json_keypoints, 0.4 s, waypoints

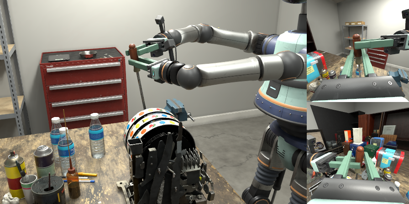R 723 53 1331, 79 62 -5, 61 -79 -12, 38. L 721 54 1303, 46 -89 5, -89 -45 10, 22. Camera 941 1044 1540, -25 -90 -35, -96 28 -2
{"right": {"points": [628.1, -20.9, 1337.4, 705.1, 75.5, 1334.9, 740.1, 30.2, 1328.1]}, "left": {"points": [665.8, 160.8, 1297.4, 702.1, 44.8, 1305.3, 739.4, 63.8, 1300.9]}}

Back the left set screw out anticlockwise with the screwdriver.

{"right": {"points": [609.0, 20.9, 1340.8, 717.2, 79.9, 1333.9, 731.8, 24.4, 1329.1]}, "left": {"points": [666.3, 160.1, 1293.6, 711.9, 48.8, 1299.8, 729.7, 57.8, 1297.6]}}
